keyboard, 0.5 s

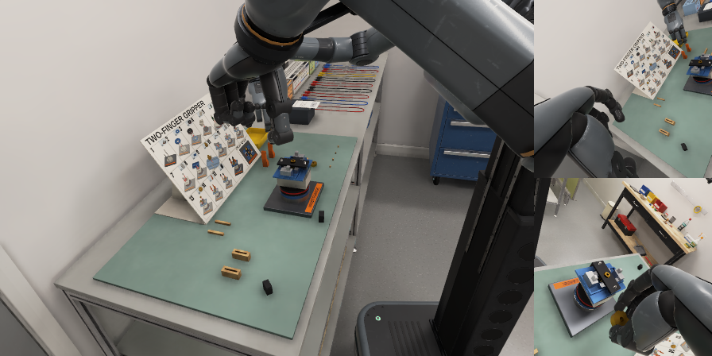R -31 448 968, 2 100 -3, 15 -4 -99, 16, tips 17 30 123, 25 63 125, 6 62 124, -14 43 56. L -31 197 400, 0 100 0, 65 0 -76, 32, tips 17 -13 109, 27 -79 110, 6 -44 75, -13 -40 67. Base. Camera 660, -5 55 83, 100 9 0

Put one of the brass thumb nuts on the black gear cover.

R> d19 f16 s71 q24 x15
